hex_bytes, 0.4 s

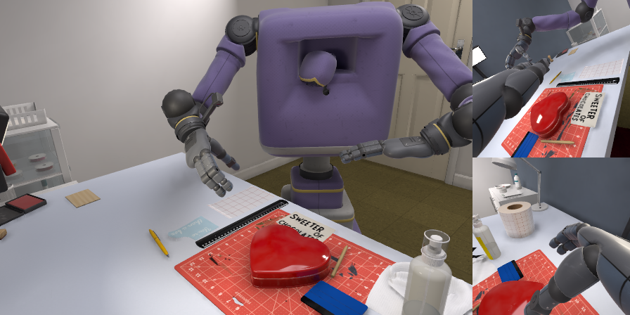R -28 270 599, 66 74 -14, -21 0 -98, 83, tips 17 -11 104, 26 92 107, 7 92 107. L 297 315 669, -33 92 19, 94 34 -1, 26, tips 51 -88 63, 26 -129 85, 7 -129 85. Camera 1231, -2 36 93, 100 5 0

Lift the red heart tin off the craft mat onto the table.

6C680B9508008008000008008008008008008008008008007A589B9AF800800800B00800800800800800800800800800
